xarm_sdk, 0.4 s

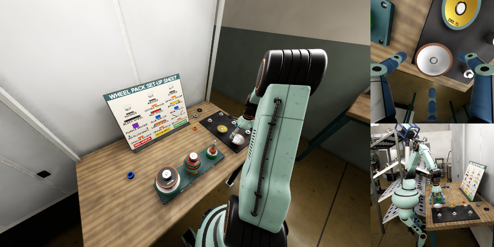R 247 -416 947, 1 0 -100, -10 -100 -1, 114, tips 0 -65 146, 56 33 147, -57 33 147. Base. Head -36 44. Camera 38 161 1536, 58 -43 -69, -59 -80 0
arm.set_servo_cartesian([246.8, -416.0, 946.7, -179.7, -0.4, -5.5])
arm.set_gripper_position(684)
arm.move_thumb(0.0, -64.9, 146.3)
arm.move_index(56.3, 32.8, 146.9)
arm.move_middle(-56.8, 32.7, 146.6)
base.move(0.0, 0.0, 0.0)
head.move(-36.5, 43.8)

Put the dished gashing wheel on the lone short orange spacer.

arm.set_servo_cartesian([246.7, -418.7, 929.7, -180.0, -0.5, -5.5])
arm.set_gripper_position(683)
arm.move_thumb(0.0, -65.0, 146.3)
arm.move_index(56.9, 32.2, 146.8)
arm.move_middle(-56.6, 32.5, 146.3)
